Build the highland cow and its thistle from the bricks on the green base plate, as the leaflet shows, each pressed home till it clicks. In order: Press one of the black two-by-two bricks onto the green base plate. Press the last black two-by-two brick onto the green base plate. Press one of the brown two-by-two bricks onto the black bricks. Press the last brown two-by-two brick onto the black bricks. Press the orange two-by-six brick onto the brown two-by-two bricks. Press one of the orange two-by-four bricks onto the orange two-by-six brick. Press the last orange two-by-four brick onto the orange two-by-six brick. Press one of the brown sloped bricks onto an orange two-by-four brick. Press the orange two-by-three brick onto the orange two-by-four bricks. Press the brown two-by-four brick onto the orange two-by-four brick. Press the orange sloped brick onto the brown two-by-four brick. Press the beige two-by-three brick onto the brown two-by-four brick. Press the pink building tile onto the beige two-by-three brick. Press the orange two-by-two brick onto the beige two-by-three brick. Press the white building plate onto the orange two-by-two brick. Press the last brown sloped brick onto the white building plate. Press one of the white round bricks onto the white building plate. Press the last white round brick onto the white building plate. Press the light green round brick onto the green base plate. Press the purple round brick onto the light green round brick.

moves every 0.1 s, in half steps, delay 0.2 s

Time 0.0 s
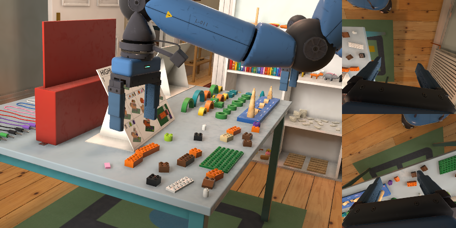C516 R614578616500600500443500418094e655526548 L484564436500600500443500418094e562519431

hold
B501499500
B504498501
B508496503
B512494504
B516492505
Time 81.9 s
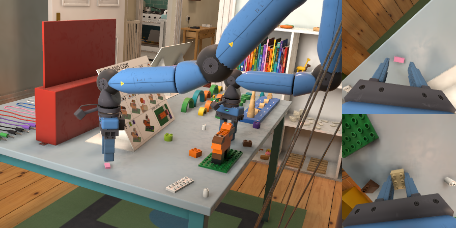C516 R560630608500600499423500564031e633558577 L458623530500600500474500597052e529541502

R500482500
R500460497
R498434483500494500500
R495412464500488500500
R491406439500484500500
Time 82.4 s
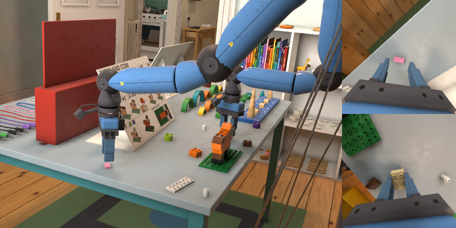C516 R560624607500600500423500564031e633558577 L458623530500600500474500597052e529541502

R489410416500482500500
R488418403499482499500
R487430396499482499500
R487460399499484499500
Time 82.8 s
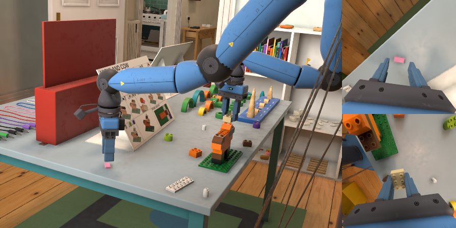C516 R558604593499600501416499554031e636557577 L458623530500600500474500597052e529541502

R489492410499486499500
R493518447497490500500
R497532481
R500524497
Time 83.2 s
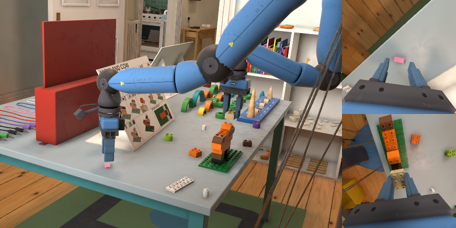C516 R556597573500600501410499543031e633558580 L458623530500600500474500597052e529541502

hold
hold
hold
R499504496500498500500 L500518500
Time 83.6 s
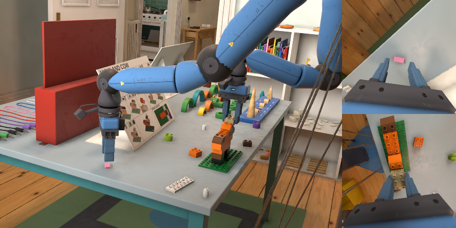C516 R556601572500600500410500543031e634558580 L458623530500600500474500597052e529541502

R496508493 L500534500
R496508496 L499534501
R499506499 L499526501
R500506500 L500514500
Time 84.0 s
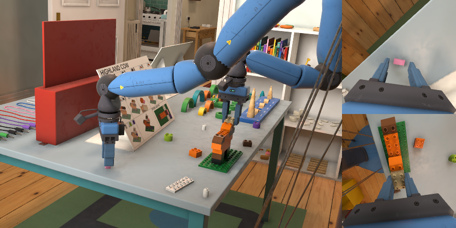C516 R555602571500600500409500542031e634558580 L458628530500600500474500597052e527540503

R501508499 L501504499
R501512499
R501518499
hold
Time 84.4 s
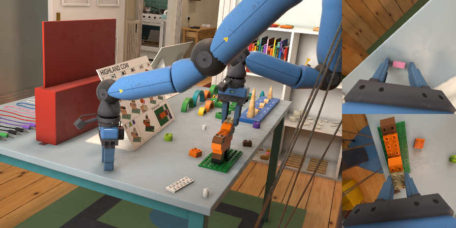C516 R555603571500600499409500542031e634558580 L458630530500600500474500597052e525538504

R501518499
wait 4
L497500500
hold
hold
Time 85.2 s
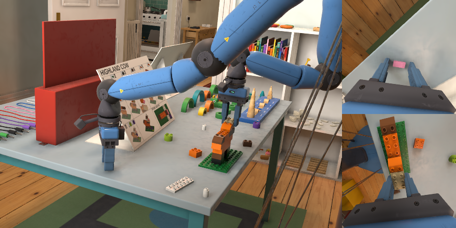C516 R555603571499600500409499542031e634558580 L458630530500600500474500597052e525538504

L497502500
R501518499
R501516499
R503506500
R503494500 L499500501
R501492501
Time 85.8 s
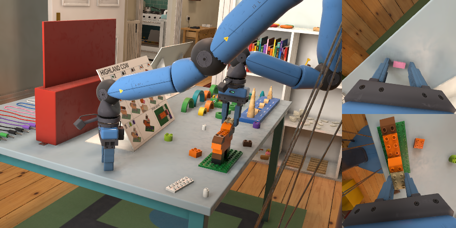C516 R555603571499600500409499542031e634558580 L457631530500600500474500597052e525537504

hold
hold
hold
R501500499
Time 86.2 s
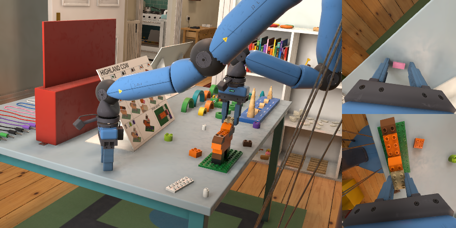C516 R555602571500600500409500542031e634558580 L457631530500600500474500597052e525538504

R501502499
R500504500
R500504500
R499506499
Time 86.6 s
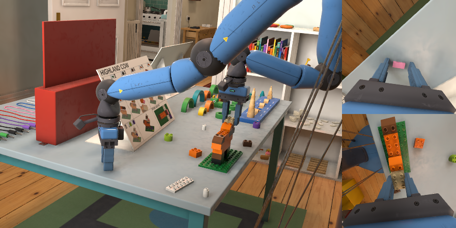C516 R555602571500600500409500542031e634558580 L457631530500600500474500597052e525538504

R500510497
R501512499
R501516499
hold
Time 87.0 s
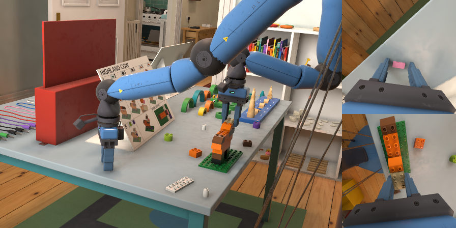C516 R555604571500600500409500542031e634558580 L457630530500600500474500597052e525537504

hold
R501506499500500497508 L500500500500500500460
R501500499500500497518 L500500500500500500460
L500500500500500500460
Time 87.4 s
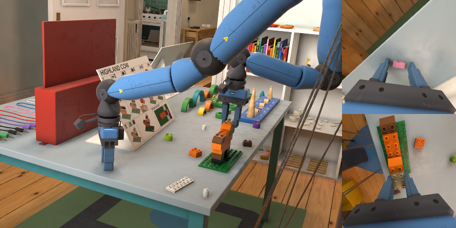C516 R555604571499600500409499542031e634558580 L457630530500600500474500597052e525537504

hold
R501500501500500500500 L500500500
L500500500500500500463
R500498500
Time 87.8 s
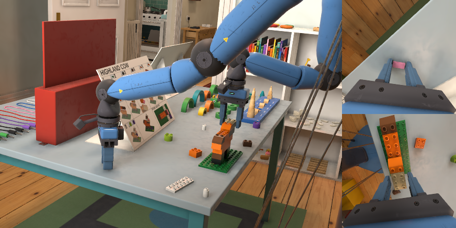C516 R555604571500600500409500542049e634558580 L457631530500600500474500597031e525538504

hold
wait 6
L501500499
hold
hold
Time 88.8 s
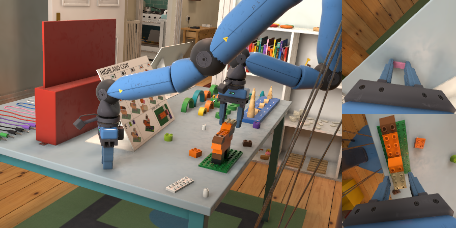C516 R555604571500600500409500542049e634558580 L457631530500600500474500597031e525538504

hold
R500486500 L501482501
R500470503 L505462503
R502454520500504500500 L525446510499492499500
R505448541500508500500 L550436520499482499500
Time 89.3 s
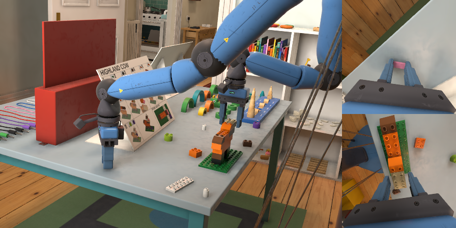C516 R555603571500600500409500542049e634558580 L457629530500600500474500597031e526539503

R507476571500512500500 L579440534500478500500
R509514597500516500500 L598450544500476500500
R510540607501518499500 L608458548499474499500
R510552607501518499500 L609462550500474497500
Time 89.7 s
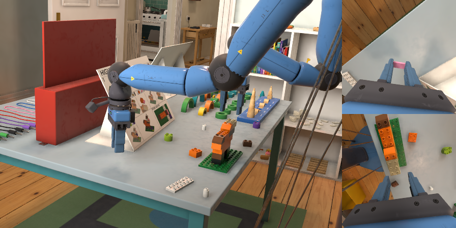C516 R556595580500600500412500547049e633558579 L467616534499600500464500593031e540547501

R508558605501516499500 L611464549500474497500
R507558601503516500500 L611464549500474497500
R508556592503516500500 L611462549500474497500
R507550583503514500500 L611462549500474500500
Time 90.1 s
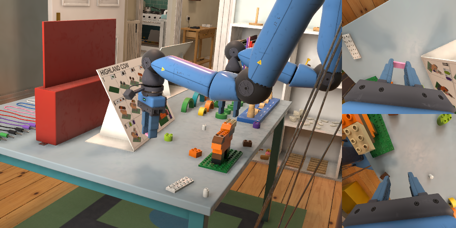C516 R558605603500600499419501558049e632558578 L491607545499600500446500584031e556554499

R504542555501510501500 L612464550500474500500
R503534527501506501500 L612464550500474497500
R501520507 L611462549500474497500
L611462549501474499500
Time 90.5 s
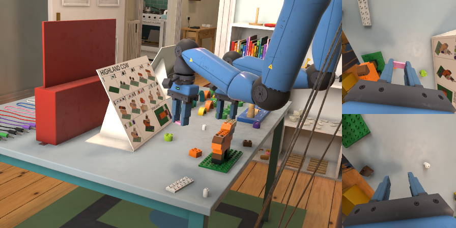C516 R559616620500600499425501566049e627558579 L515599556499600500431499572031e567556497

R500500500 L612466550504474499500
L612474550504474499500
L602498545501476499500
L584522537497478497500
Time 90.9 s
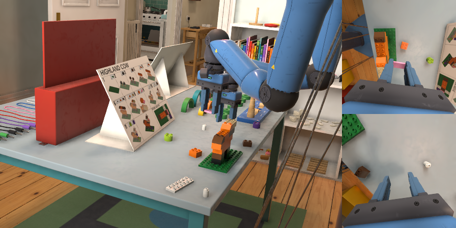C516 R559618621500600500426500567049e627558579 L539591566499600501418499557031e572557497

L553536523497484497500
L519538510499490499500
L504526502
L500510500
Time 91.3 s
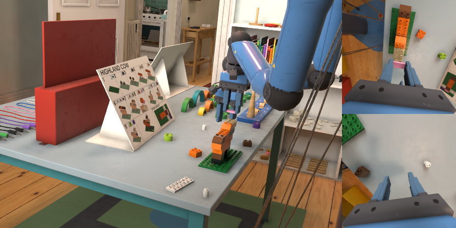C516 R559618621500600500426500567049e627558579 L556594574499600500410499544031e574556499

hold
hold
L501504499
L501508499
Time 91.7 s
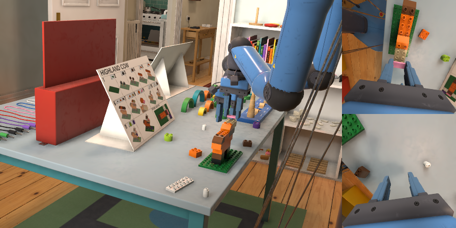C516 R559618621500600500426500567049e627558579 L557597574500600500409500542031e575556499

L500508500
L499506499
L500506500
L500510500
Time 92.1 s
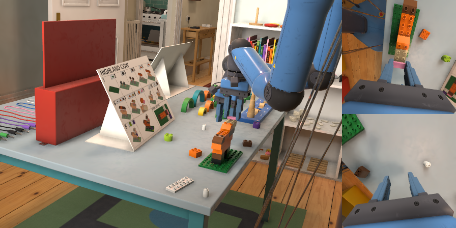C516 R559618621500600500426500567049e627558579 L557599574500600500409500542031e575557498

hold
hold
hold
L500506500
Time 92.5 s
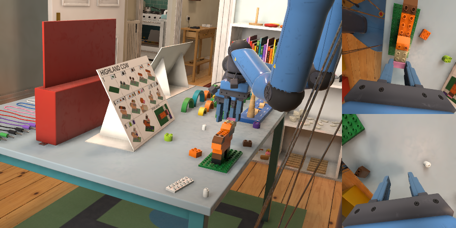C516 R559618621500600500426500567049e627558579 L557600574500600500409500542031e575557498

L500508500
L500508500
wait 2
L500504500500500500508
L501500499500500500518
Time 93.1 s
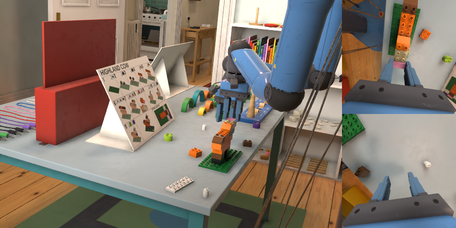C516 R559618621500600500426500567049e627558579 L557600574500600500409500542031e575556498

hold
L500498500
hold
hold
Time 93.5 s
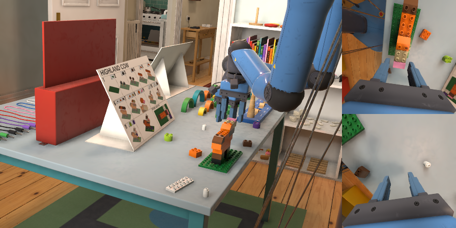C516 R559618621500600500426500567049e627558579 L557600574500600500409500542049e575557498

hold
L500482500
L496466496500500500503
L482456474503502500500
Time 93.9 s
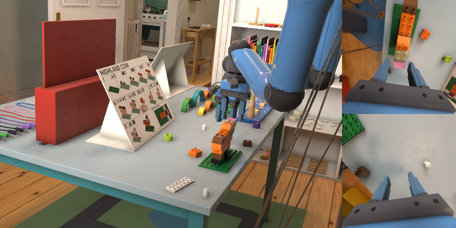C516 R559618621500600500426500567049e627558579 L557600574500600500409500542049e575557498

L465456446503504500500
L448480418500506500500
R499498496500502500497 L437510400497508500500
R491496484 L433528396497510500500
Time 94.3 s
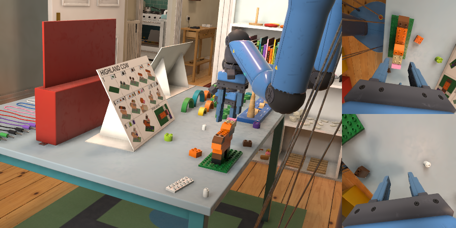C516 R559618621500600500426500567049e627558579 L551591566500600502410499544052e575557495

R482492468 L433532396497508500500
R466484442 L435534397499508501500
R454478415 L435536397499508501500
R445472399 L433536396499508501500
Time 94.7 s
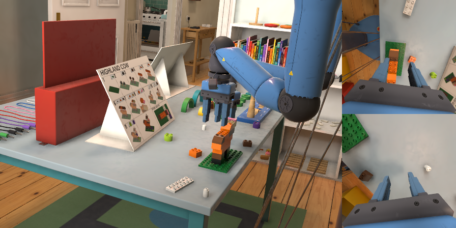C516 R556617616500600500427500568046e627558579 L537596543501600500413500550052e580558481

R439470390 L433538396499510501500
R438472389 L435544400499510501500
R438476389 L437552406499508501500
R437484388 L448564421499508501500
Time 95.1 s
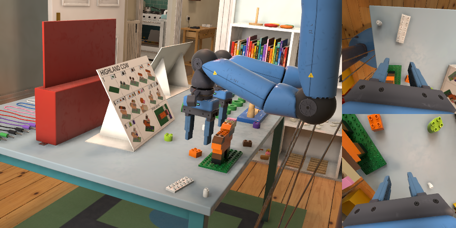C516 R544611594500600501426499568046e624558580 L523604521501600500417500556052e587557477

R439500390 L461572441499506501500
R448532409 L479564468499504501500
R463560434 L492546488
R481560464 L499524499500502503500
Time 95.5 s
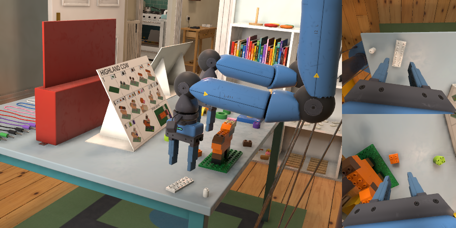C516 R531610570500600501426500568046e612556578 L513618506501600500420501559052e588557480

R495546488
R500524500 L503500500
hold
hold
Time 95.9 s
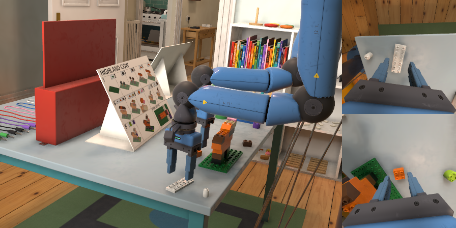C516 R527622563500600500426500568046e606555576 L513623505500600500420500560052e588557480

hold
R500520500
R500536500
R499534501
